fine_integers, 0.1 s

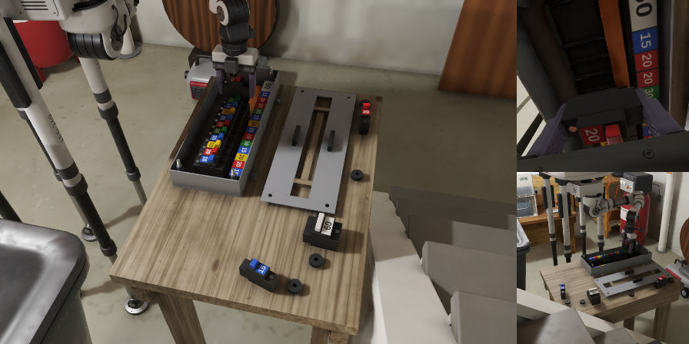R 559 52 84, -2 -11 -99, 99 -17 0, 75. Base. Camera 711 -937 856, -7 67 -74, 100 7 -4
55893,5182,8369,23452,19702,-1328,7549,0,0,0

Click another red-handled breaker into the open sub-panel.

55792,5164,5669,23455,19682,-1310,6545,-12,-9,0
